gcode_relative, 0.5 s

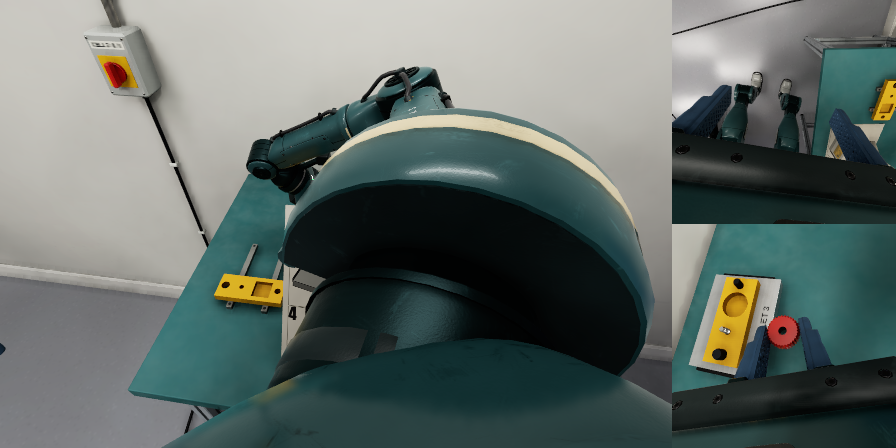R 268 -602 81, -58 -39 -71, -56 83 1, 33. L 416 -20 287, 0 0 -100, 0 -100 0, 110. Base. Head -68 44. Camera 61 -76 582, 27 -66 -70, -93 -38 0

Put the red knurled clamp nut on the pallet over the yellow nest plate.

T1 G91 G1 X16.5 Y-73.7 Z-0.6 A-0.2 B0.3 C23.9 S0.0
